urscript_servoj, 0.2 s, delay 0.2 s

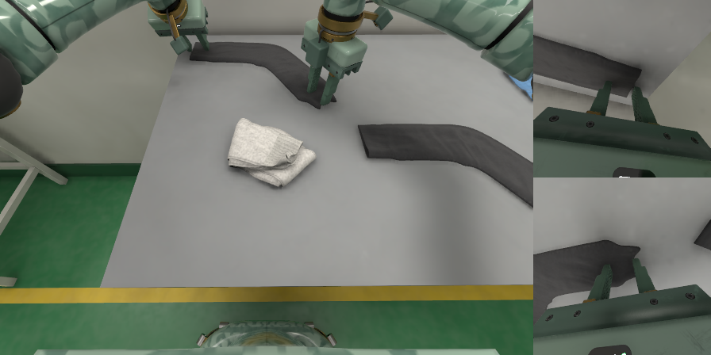R joints 113 23 -84 77 -129 116 74, 647 -113 158, 0 2 -100, -84 -54 -2, 35. L joints 111 20 -85 53 94 -76 56, 824 177 161, 50 -8 -86, 3 100 -7, 35. Torso joints 99. Base. Head 0 60. Camera 256 0 472, 50 0 -87, 0 -100 0
servoj([1.9660, 0.3953, -1.4716, 1.3500, -2.2544, 2.0187, 1.2876]) # right
rq_move(173) # right
servoj([1.9331, 0.3531, -1.4778, 0.9212, 1.6405, -1.3305, 0.9716]) # left
rq_move(174) # left
set_torso([0.099])
set_base([0.000, 0.000, 0.0000])
set_head([-0.0007, 1.0484])

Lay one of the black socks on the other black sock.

servoj([1.9618, 0.3875, -1.4730, 1.3336, -2.2531, 2.0147, 1.2814]) # right
rq_move(196) # right
servoj([1.9280, 0.3512, -1.4776, 0.9214, 1.6377, -1.3238, 0.9737]) # left
rq_move(193) # left
set_base([0.000, 0.000, -0.0001])
set_head([-0.0007, 1.0464])
